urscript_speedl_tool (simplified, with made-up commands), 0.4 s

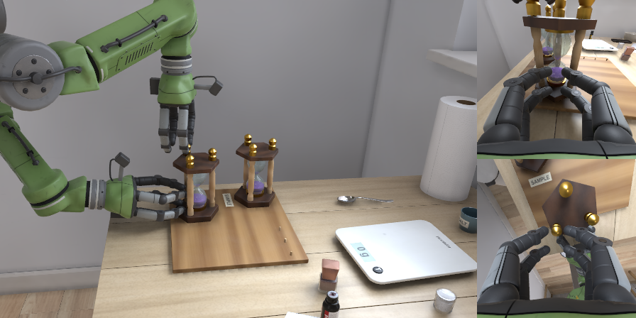R -112 347 848, 0 100 0, -8 0 -100, 23, tips 18 -19 146, 18 19 147, -18 19 147, -18 -19 147. L -110 458 812, 95 16 26, 27 -1 -96, 13, tips 18 15 146, 18 -15 146, -18 -15 147, -18 15 147. Base. Camera 506, 1 41 91, 100 -4 0

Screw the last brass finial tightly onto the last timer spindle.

right: speedl(in_tool([0.005, 0.025, 0.000, 0.01, -0.01, -1.37]), a=5)
right: rq_move(231)
right: set_thumb([0.000, 0.013, 0.000])
right: set_index([0.000, -0.014, 0.000])
right: set_middle([0.000, -0.012, -0.001])
right: set_ring([0.000, 0.016, 0.000])
left: speedl(in_tool([0.000, 0.000, 0.000, 0.00, 0.00, 0.00]), a=5)
left: rq_move(227)
left: set_thumb([0.000, 0.000, 0.000])
left: set_index([0.000, 0.000, 0.000])
left: set_middle([0.000, 0.000, 0.000])
left: set_ring([0.000, 0.000, 0.000])
set_base([0.000, 0.000, 0.000])
